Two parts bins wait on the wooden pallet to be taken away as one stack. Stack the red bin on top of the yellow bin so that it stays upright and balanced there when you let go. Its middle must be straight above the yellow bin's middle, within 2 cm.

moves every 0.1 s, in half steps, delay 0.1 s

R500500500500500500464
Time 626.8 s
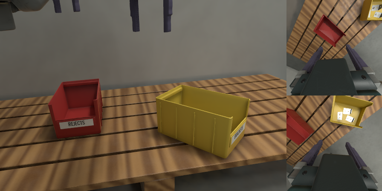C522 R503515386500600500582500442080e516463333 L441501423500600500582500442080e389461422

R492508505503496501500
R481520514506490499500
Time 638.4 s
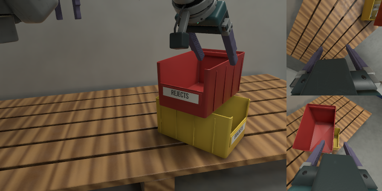C522 R538526365544573553575503434074e518470279 L441506423500600500582500442080e389466422

R507454446
R511472465
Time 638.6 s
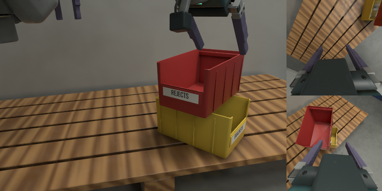C522 R539521358544573553575503434080e515466272 L441506423500600500582500442080e389466422

R508488486
hold
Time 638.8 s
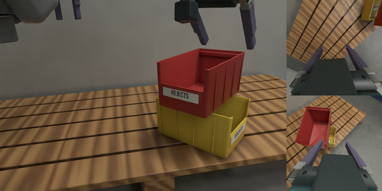C522 R539519356543573553575503434080e513465270 L441506423500600500582500442080e389466422

hold
hold
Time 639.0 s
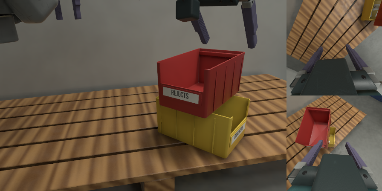C522 R539519357544573553575503434080e513465270 L441506423500600500582500442080e389466422

hold
R499500498
R499502498
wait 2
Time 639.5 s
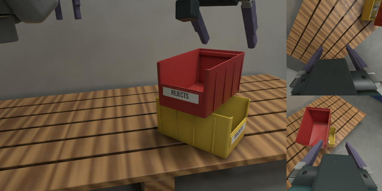C522 R539519356543573553575503434080e513465270 L441506423500600500582500442080e389466422

hold
hold
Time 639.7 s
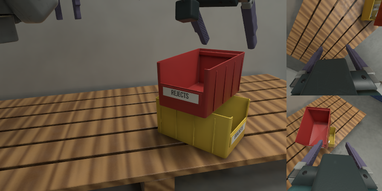C522 R539519356543573553575503434080e513465270 L441506423500600500582500442080e389466422

hold
hold
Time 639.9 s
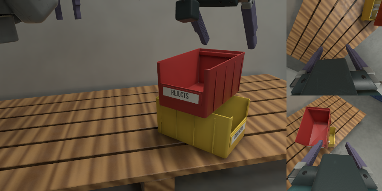C522 R539519356544573553575503434080e513465270 L441506423500600500582500442080e389466422

hold
hold
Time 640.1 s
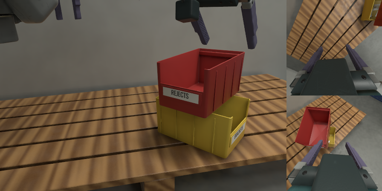C522 R539519356544573553575503434080e513465270 L441506423500600500582500442080e389466422

hold
hold
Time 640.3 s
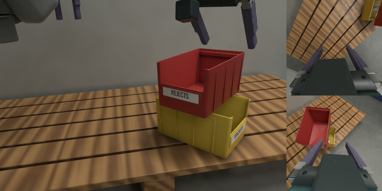C522 R539519356544573553575503434080e513465270 L441506423500600500582500442080e389466422

hold
hold
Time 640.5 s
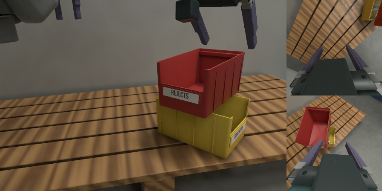C522 R539519356544573553575503434080e513465270 L441506423500600500582500442080e389466422

hold
hold
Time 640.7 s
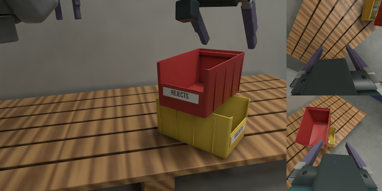C522 R539519356544573553575503434080e513465270 L441506423500600500582500442080e389466422

hold
hold
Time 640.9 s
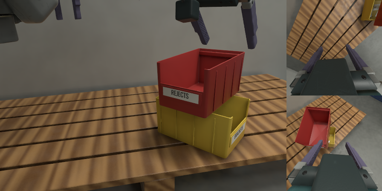C522 R539519356544573553575503434080e513465270 L441506423500600500582500442080e389466422

done
